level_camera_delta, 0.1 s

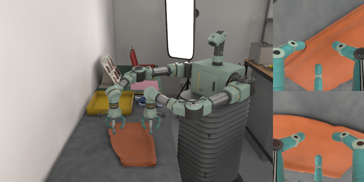R -145 751 1277, 0 100 0, 5 0 100, 66, tips 0 -41 147, 35 21 146, -35 20 147. L 76 753 1269, 1 100 0, -5 0 -100, 66, tips 0 41 147, 35 -20 146, -35 -21 147. Base. Camera 1542, -1 37 93, 100 2 0

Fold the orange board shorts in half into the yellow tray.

R500504501500500500501t500500500i500500500m500501500 L499504501500500500501t500500500i501500500m500500500
